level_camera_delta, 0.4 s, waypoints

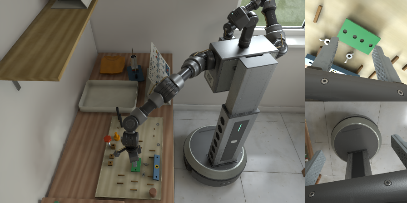R 529 1069 1514, 0 100 0, 98 0 22, 110. L -129 1168 647, -1 100 0, -25 0 97, 57. Base. Camera 2063, -2 73 68, 100 2 0

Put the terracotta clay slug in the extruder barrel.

R500500500 L500500500500500500500 B491500519
